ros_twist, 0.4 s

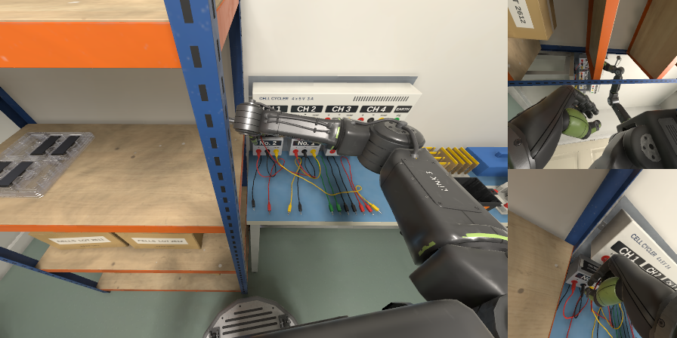R 600 -96 183, 17 -8 -98, 91 -37 18, 0, tips 15 38 124, 16 56 125, 8 38 66, -10 40 67, -21 39 60. L 66 213 48, -6 -75 66, -97 22 15, 10, tips 15 -34 125, 21 -59 126, 4 -59 126, -13 -60 122, -28 -62 109. Base. Head -9 49. Camera 87 -11 611, 66 -10 -75, -15 -99 0

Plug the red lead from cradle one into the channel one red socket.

right_twist: {linear: {x: 0.012, y: -0.008, z: 0.013}, angular: {x: -0.01, y: 0.00, z: 0.01}}
right_gripper: {position: 0.000}
right_thumb: {thumb_x: 0.000, thumb_y: 0.000, thumb_z: 0.000}
right_index: {index_x: 0.000, index_y: 0.000, index_z: 0.000}
right_middle: {middle_x: -0.003, middle_y: 0.006, middle_z: 0.009}
right_ring: {ring_x: 0.000, ring_y: 0.000, ring_z: -0.003}
right_little: {little_x: 0.000, little_y: 0.000, little_z: 0.000}
left_twist: {linear: {x: 0.002, y: 0.001, z: 0.000}, angular: {x: 0.00, y: 0.00, z: 0.00}}
left_gripper: {position: 0.010}
left_thumb: {thumb_x: 0.000, thumb_y: 0.000, thumb_z: 0.000}
left_index: {index_x: 0.000, index_y: 0.000, index_z: 0.000}
left_middle: {middle_x: 0.000, middle_y: 0.000, middle_z: 0.000}
left_ring: {ring_x: 0.000, ring_y: 0.000, ring_z: 0.000}
left_little: {little_x: 0.000, little_y: 0.000, little_z: 0.000}
cmd_vel: {linear: {x: 0.000, y: 0.000}, angular: {z: 0.000}}
head: {pan: 0.00, tilt: 0.00}
